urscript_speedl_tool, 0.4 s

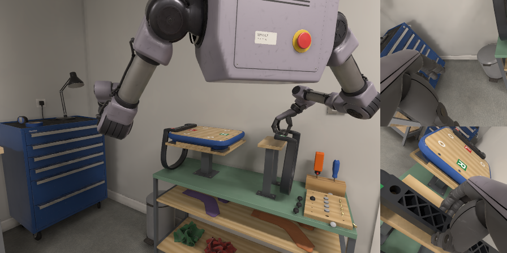R 506 219 1114, 0 100 0, -86 0 51, 32, tips 14 23 124, 22 70 125, 5 70 125, -13 70 122, -32 65 109. L -387 197 1017, 0 100 0, 24 0 -97, 96, tips 15 12 123, 26 -105 124, 5 -106 125, -16 -106 122, -40 -102 103. Base. Camera 1263, 0 17 99, 100 -2 0

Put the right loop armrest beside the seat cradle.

speedl(in_tool([0.003, -0.054, -0.216, 0.00, -0.01, -0.01]), a=5) # right
rq_move(210) # right
set_thumb([0.000, 0.000, 0.000]) # right
set_index([0.000, 0.000, 0.000]) # right
set_middle([0.000, 0.000, 0.000]) # right
set_ring([0.000, 0.000, 0.000]) # right
set_little([0.000, 0.000, 0.000]) # right
speedl(in_tool([0.000, 0.000, 0.000, 0.00, 0.00, 0.00]), a=5) # left
rq_move(0) # left
set_thumb([0.000, 0.000, 0.000]) # left
set_index([0.000, 0.000, 0.000]) # left
set_middle([0.000, 0.000, 0.000]) # left
set_ring([0.000, 0.000, 0.000]) # left
set_little([0.000, 0.000, 0.000]) # left
set_base([0.000, 0.000, 0.000])
